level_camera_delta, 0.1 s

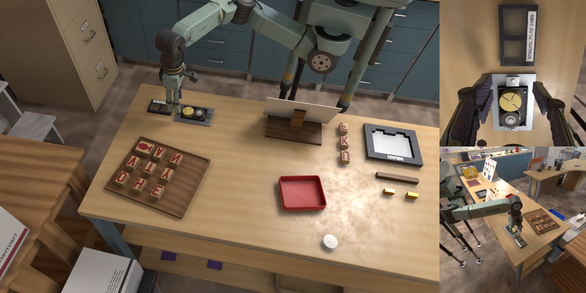R -139 810 804, -1 100 1, 19 0 98, 59. Base. Camera 873, 2 80 60, 100 -2 0

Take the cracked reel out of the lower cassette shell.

R536514488500500499493 B500500500
